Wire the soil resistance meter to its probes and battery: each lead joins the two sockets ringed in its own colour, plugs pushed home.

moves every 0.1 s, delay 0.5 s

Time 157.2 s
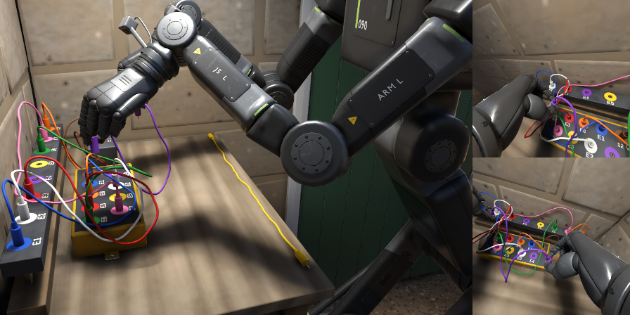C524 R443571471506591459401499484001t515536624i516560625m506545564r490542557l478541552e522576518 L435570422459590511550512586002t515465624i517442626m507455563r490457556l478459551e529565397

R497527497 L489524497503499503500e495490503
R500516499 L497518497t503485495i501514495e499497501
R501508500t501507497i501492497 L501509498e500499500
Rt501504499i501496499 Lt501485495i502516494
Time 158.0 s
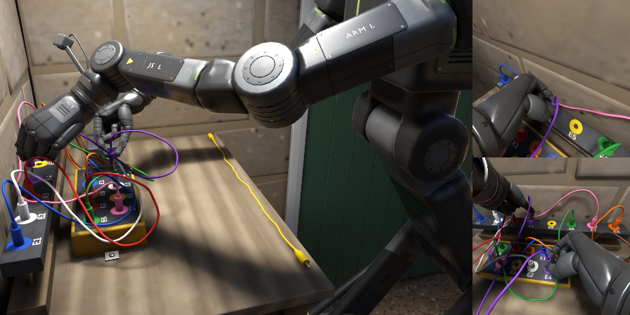C524 R433593458509579440401500485001t515536624i516560625m507545562r490543556l478541551e523576517 L406580426444580522537500593002t515465624i516442626m507455563r490457556l478459551e512541401

R502498499 L501499499
R503498500t501506498i501493498m500500501r500499501l501500501
hold
hold
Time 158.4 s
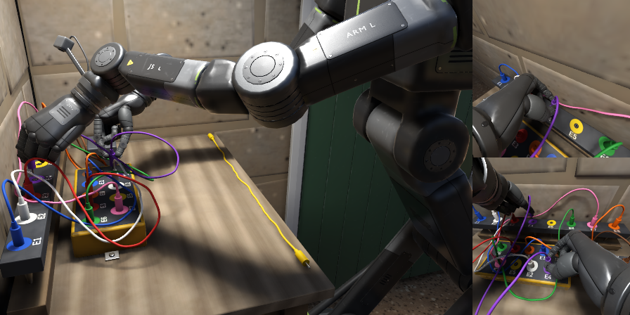C524 R433593458509580440401500486002t515536624i516561625m507545564r490543557l478541552e524576517 L406581426444580523537500593002t515465624i516442626m507455563r490457556l478459551e512541401

hold
hold
R501500499499500500500 L502500499
R501502499497500500500 L503502499e499499498
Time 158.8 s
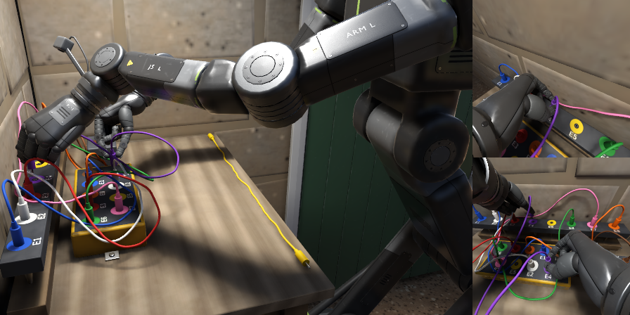C524 R433593458509580440401500486001t515536624i515560626m507544565r490542558l478541552e524577517 L406581426445580523537500593002t515465624i516442626m507455563r490457556l478459551e512541401

R501504500496500501500 L503503499e499498497
R500504500496500501500 L503503499e498497497
R500504500 L502502500e499498498
R501504499e500500505 L502503500e499498499
R502504499e500499506 L502503500e499497500
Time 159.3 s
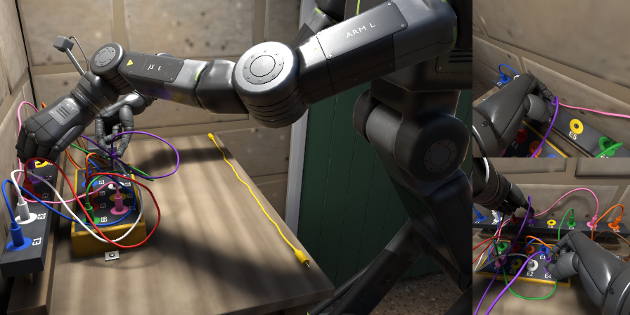C524 R433593458509579440401500486001t515536624i516560625m507544565r490542558l479541553e524577517 L406581426445580523537500593002t515465624i516442626m507455563r490457556l478459551e512541401

R501503499 L502504499e499496500
R501504499 L501504499e499496500
R501504499 L501504499e499497501
hold
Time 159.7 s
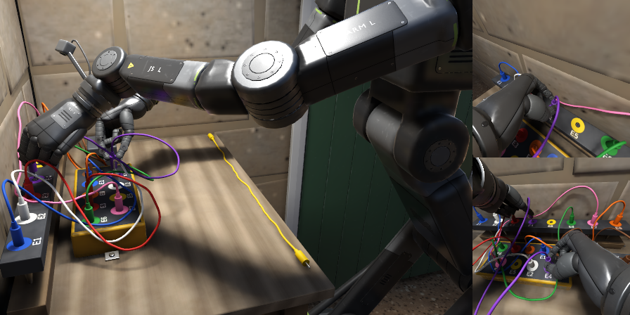C524 R433595458508577436401499486001t515536624i516560625m507544565r490542558l479541553e525577517 L406583426444580522537500593002t515465624i516442626m507455563r490457556l478459551e511540399

R501502499500500500500t501507498
Rt500508498i501492498m500500499r500501499
Rt500510497i501490497l500500499
Rt501511497i502489496m500500498r500501498
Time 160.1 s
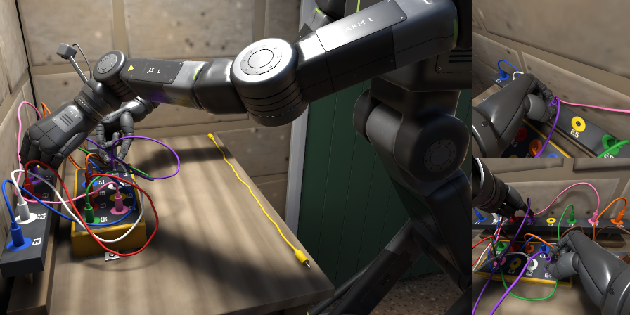C524 R433597458508577436401498486001t515536624i516560625m507544565r490542558l479541553e525577519 L406584426444580523537500593002t515465624i516442626m507455563r490457556l478459551e511539399

R502501499t500512496i502487495
Rt500513496i502486495
Rl500501499
Ri502487496
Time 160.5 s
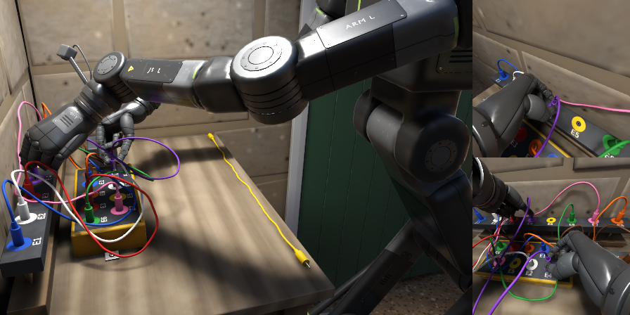C524 R433597458508576436401498486001t516536624i516560625m507544565r490542558l479541553e525577518 L407585426444580523537500593002t515465624i516442626m507455563r490457556l478459551e511539399

Rm500501500
R502501500500500500500t501519493i503481493l500500501 L501502499t502480492i504521491m500500501r500500501l500500501
R502503500t503530486i506470485m500500501r499500501l501499501 L501503499502500499500t504468485i507532483
R502505500499500501500t504535481i507465480r499500500 L501505499502500498500t505463481i508537479e499497500
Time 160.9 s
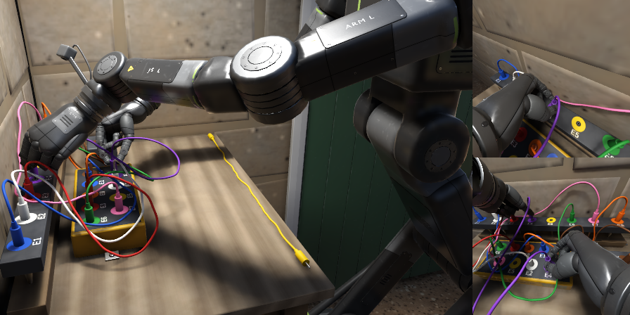C524 R433597458508576436401498486001t516536624i516560625m507545563r490543556l478541552e526577518 L406585426444580523537500593002t515465624i516442626m507455563r490457556l478459551e511539399

R502507500t504535481i507464480 L501507498502500498500i507537478e498496500
R502509500m500500499l500500499 L502509499i508537478m500500499r500499499e499497501
R502509500i507464480 L502508499l501500499e500499501
R502510500 L502510499e500500502
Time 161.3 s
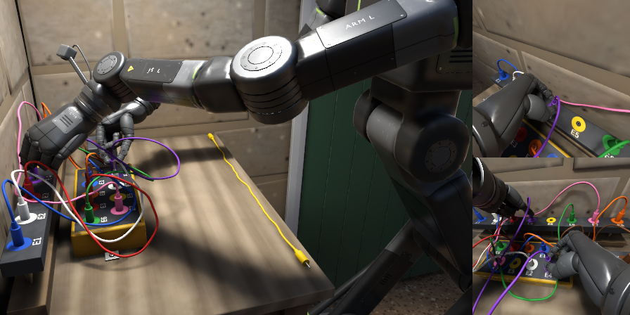C524 R433597458508576436401498486001t515537624i516560625m507545563r490543556l478542551e526577519 L406585426444580523537500593001t515465624i516442626m507455563r490457556l478459551e511539399

R502512499 L501512499e500500503
R502514499 L501514499e500500503
R502515499 L501515499e500501504
R502516500 L501514500e500501504
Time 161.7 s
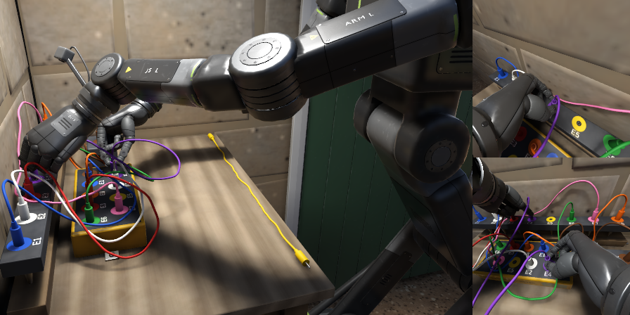C524 R433598458507575435401497486000t516538623i516559625m507545564r489543557l478541552e527578519 L406586426445580524537497593000t515464624i516442626m507455563r490457557l478458552e510537399

R502514499
L501513499
L501513499
hold
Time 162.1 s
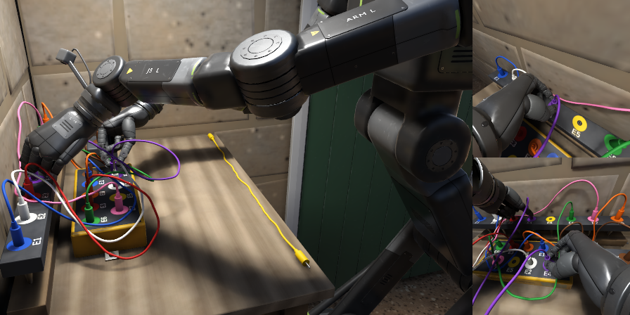C524 R433599458506575434401495486000t517539623i516560625m507545563r489543556l478541551e527578519 L407587426445580524537498593000t516464624i516442626m507455563r490457556l478459551e510536399

hold
R501505499t503534482 L501505499
R501499499t502528486i506469484m500500502r500500501l500500501 L501499499t503469485i506532483m500500502r500501501l500500501e497493496
R501498499t500511495i502484494m500499505r500500503l501499503 L501498499t500486494i502515493m500500504r500501502l501502503e496493496
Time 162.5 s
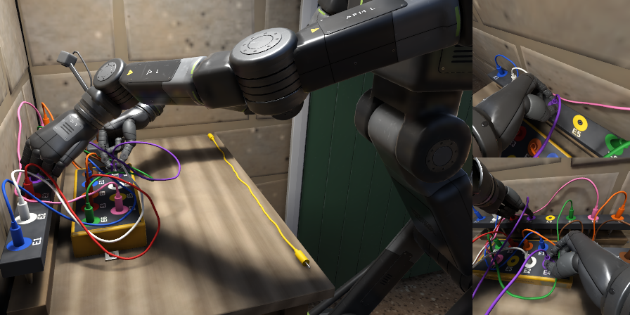C524 R433600459505575434401495486000t517539623i516560625m507545563r489543556l478541551e527578519 L407588426444579524537498593000t516464624i516442626m507455563r490457556l478459551e510536399

Rt499494500i500501499m499499510r501498508l501498507 Lt499503500i499497499m500500507r500504506l501502505
Rt499490501i500506500m499499506r500499505l501498505 L502499499t500507501i499492500m499501509r500502506l501502507
R502494501t498490501i499507500 L503494499t500508501i499492501
R500473509t499493501i499506501m500500502r500500502l500500502 L509474496i499493501m499501505r500500502
R498451520t499498500i499502500 L517454493t500502500i500498500m500500503r500500502l500500502
R501446538503499502500t500501500m500500502r500500502 L534452487499501499500m500500501r500500502e502486447
